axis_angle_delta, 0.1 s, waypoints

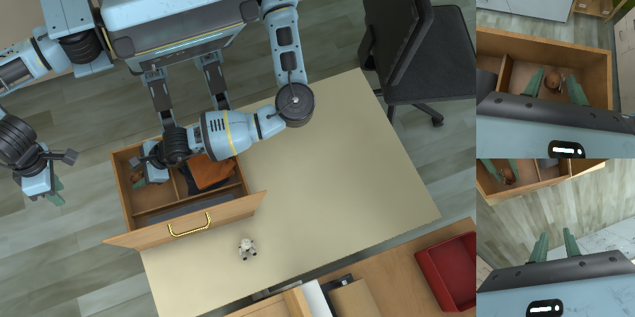R 414 -394 1081, 26 0 -97, 96 -4 26, 30. L 353 -244 864, -7 -66 -75, -99 11 -1, 46. Base. Camera 786 -108 2017, -32 13 -94, 34 94 1

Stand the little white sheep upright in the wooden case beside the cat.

right position: 0.1 0.1 0.0; rotation: 0.62 0.74 -0.25 0.3
left position: 0.1 0.8 0.9
base: 0.0 0.0 0.0
